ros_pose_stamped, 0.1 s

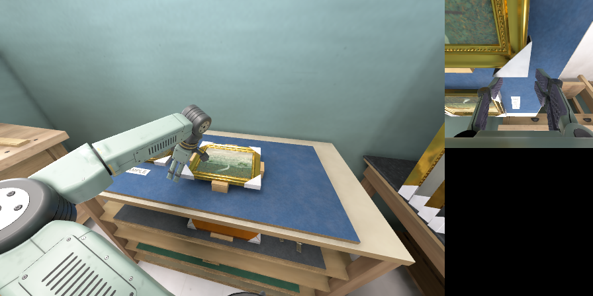R 578 348 71, -6 40 -91, -99 -15 0, 62. Base. Camera 238 31 480, 77 29 -57, 36 -93 0
pose: {position: {x: 0.5784, y: 0.3479, z: 0.0711}, orientation: {x: -0.743, y: 0.636, z: 0.157, w: 0.136}}
gripper: {position: 0.0622}
base: {forward: 0.0000, left: 0.0000, turn_left: 0.000}

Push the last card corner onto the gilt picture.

pose: {position: {x: 0.5802, y: 0.3381, z: 0.0709}, orientation: {x: -0.743, y: 0.637, z: 0.157, w: 0.136}}
gripper: {position: 0.0288}
base: {forward: 0.0000, left: -0.0001, turn_left: 0.000}
